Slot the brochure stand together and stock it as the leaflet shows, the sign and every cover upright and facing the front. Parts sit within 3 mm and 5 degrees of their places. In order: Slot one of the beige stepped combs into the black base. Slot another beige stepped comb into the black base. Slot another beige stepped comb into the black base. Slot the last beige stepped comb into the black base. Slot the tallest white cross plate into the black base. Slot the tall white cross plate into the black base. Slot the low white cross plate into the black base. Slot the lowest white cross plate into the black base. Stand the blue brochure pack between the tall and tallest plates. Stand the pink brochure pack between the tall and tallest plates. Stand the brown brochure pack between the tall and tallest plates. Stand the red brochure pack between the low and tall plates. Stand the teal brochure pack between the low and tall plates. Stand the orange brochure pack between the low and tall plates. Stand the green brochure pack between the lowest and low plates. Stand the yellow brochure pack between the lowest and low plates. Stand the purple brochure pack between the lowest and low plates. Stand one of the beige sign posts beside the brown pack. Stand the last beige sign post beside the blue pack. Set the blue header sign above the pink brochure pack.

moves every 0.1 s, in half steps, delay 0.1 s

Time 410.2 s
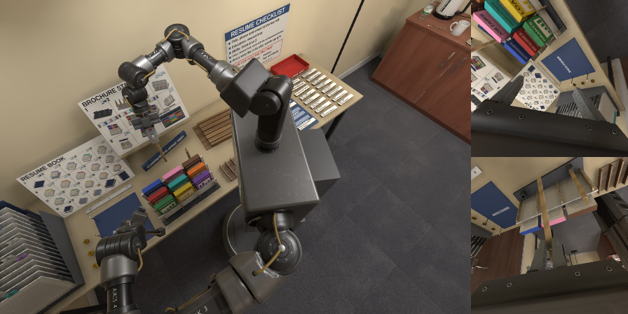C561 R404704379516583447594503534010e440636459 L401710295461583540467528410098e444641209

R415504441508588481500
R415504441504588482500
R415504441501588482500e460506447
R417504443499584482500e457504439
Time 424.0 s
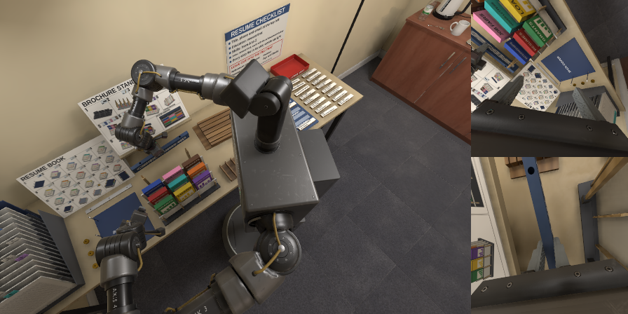C561 R397743394509595528564516425017e415640417 L401710295461583540467528410098e444641209

R511396467487506487500e514422505
R511410467487506489500e514432499
R517440464491504493500e509448487
R523466458496502496500e505466484
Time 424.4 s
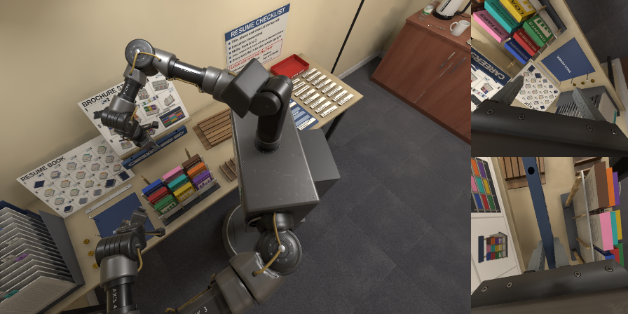C561 R400721387518597518562503421017e417623418 L401710295461583540467528410098e444641209

R530490451498502498500e496492476
R534506447498502498500e492506475
R532512451e492508475
R527510462
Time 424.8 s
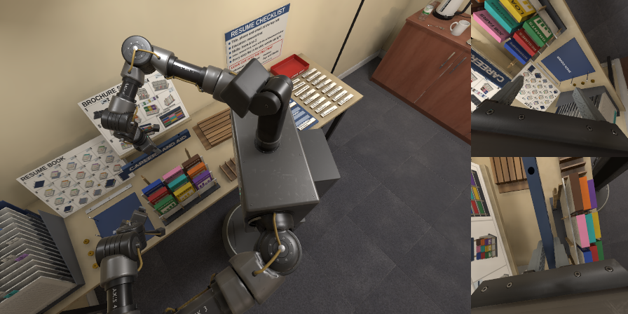C561 R406718377521597516561500421017e417619413 L401710295461583540467528410098e444641209

R518506474
R511502487
hold
hold
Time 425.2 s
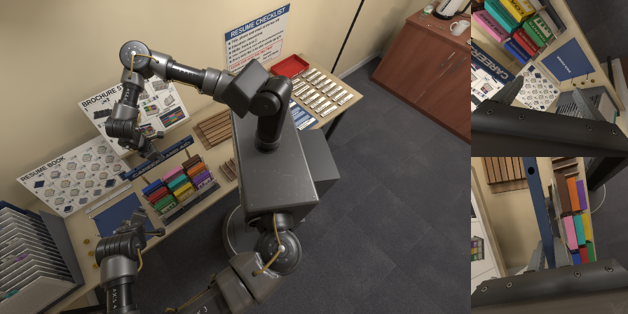C561 R410719371521597516561500420017e416621409 L401710295461583540467528410098e444641209

hold
hold
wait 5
R500504498
R498508498
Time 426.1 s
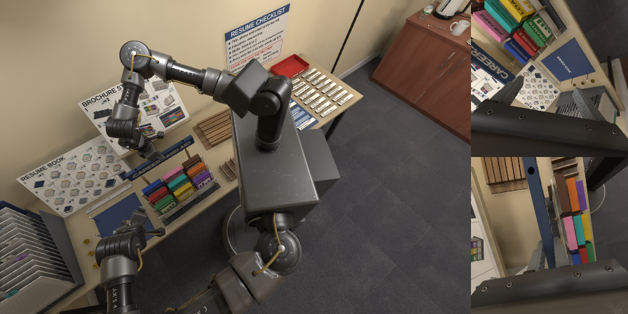C561 R410719371521597515561500420017e416621410 L401710295461583540467528410098e444641209

R498512500500498500500
R500512500
R500514498
R500516498
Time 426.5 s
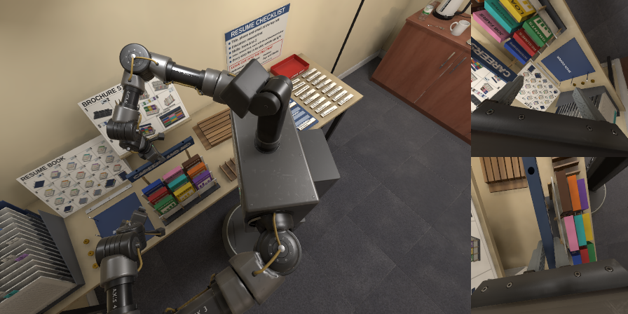C561 R410722371521597516561500421017e415623409 L401710295461583540467528410098e444641209

R502520500
R502522500
R500520500
R500516500
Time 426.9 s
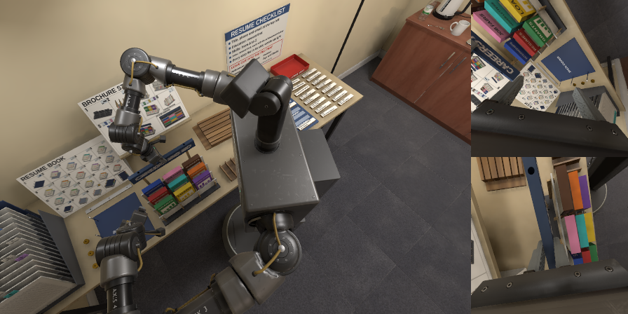C561 R410727371521597516561500421017e415626408 L401710295461583540467528410098e444641209

R500508500
hold
hold
hold
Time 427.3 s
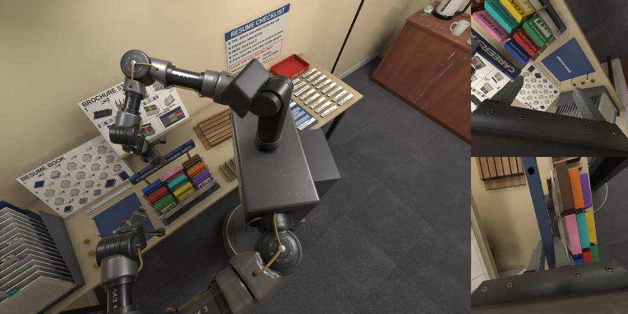C561 R410728371521597516561500421017e414628408 L401710295461583540467528410098e444641209

R500502502500500500519
hold
hold
hold
hold
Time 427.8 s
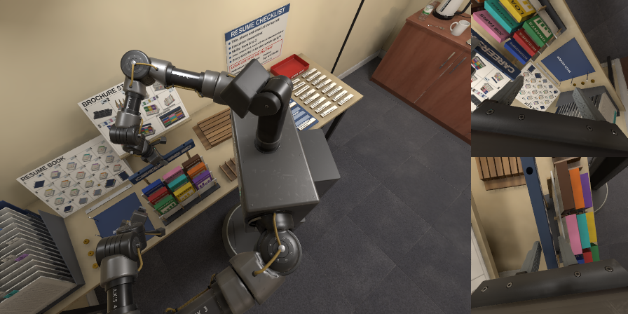C561 R410729371521597516561500421036e414628408 L401710295461583540467528410098e444641209

hold
R502498500
R502488500
R500472500
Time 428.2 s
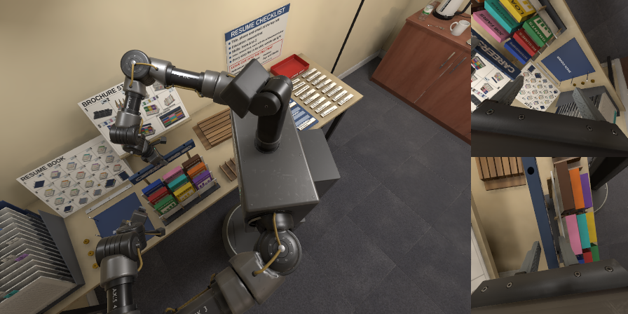C561 R410728371521597516561500421036e414628408 L401710295461583540467528410098e444641209

R500442498
R502418496e516438505
R511418487
R524434472
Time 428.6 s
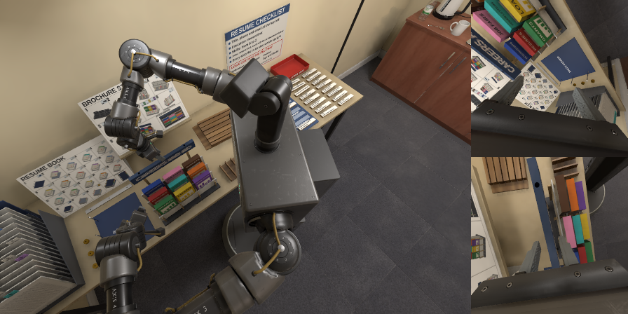C561 R410715370520597516561500421036e416619409 L400710295461583540467528410098e444641209

R542460448
R556478427e503468442
R565484410e504466421
R572484404e501482420
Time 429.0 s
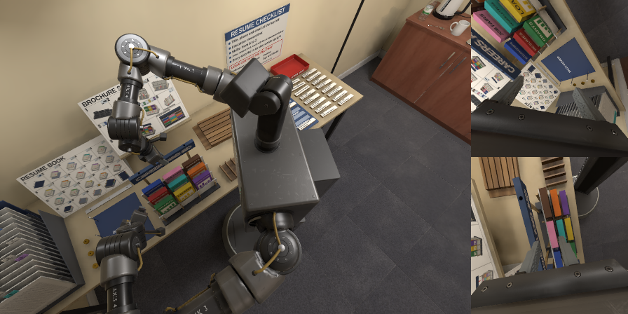C561 R420707358520597516561500421036e418611403 L401710295461583540467528410098e444641209

R567486414e500494432
R555490431
R535494457
R516498481
